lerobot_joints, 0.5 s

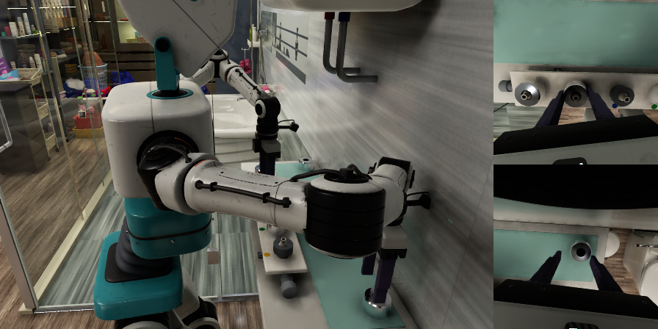R joints 107 56 -116 105 -84 76 -118, 448 -288 62, 0 1 -100, -26 -97 -1, 72. L joints 114 49 -121 126 95 -71 72, 360 201 68, 0 0 -100, 0 -100 0, 57. Torso joints 345. Base. Camera 40 -802 614, 22 88 -41, 97 -25 -1
{"right_j1.pos": 106.8, "right_j2.pos": 55.8, "right_j3.pos": -116.3, "right_j4.pos": 105.3, "right_j5.pos": -83.6, "right_j6.pos": 75.6, "right_j7.pos": -118.3, "right_grip.pos": 56, "left_j1.pos": 113.7, "left_j2.pos": 49.1, "left_j3.pos": -121.3, "left_j4.pos": 126.0, "left_j5.pos": 95.0, "left_j6.pos": -70.9, "left_j7.pos": 71.6, "left_grip.pos": 44, "t1.pos": 344.7, "forward.pos": 0.0, "left.pos": 0.0, "turn_left.pos": 0.0}

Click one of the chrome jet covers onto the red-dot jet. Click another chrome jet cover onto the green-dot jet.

{"right_j1.pos": 106.0, "right_j2.pos": 56.7, "right_j3.pos": -116.4, "right_j4.pos": 103.1, "right_j5.pos": -84.3, "right_j6.pos": 75.4, "right_j7.pos": -121.1, "right_grip.pos": 56, "left_j1.pos": 113.6, "left_j2.pos": 49.1, "left_j3.pos": -121.4, "left_j4.pos": 126.0, "left_j5.pos": 95.0, "left_j6.pos": -70.7, "left_j7.pos": 71.6, "left_grip.pos": 37, "t1.pos": 344.9, "forward.pos": 0.1, "left.pos": 0.0, "turn_left.pos": 0.0}
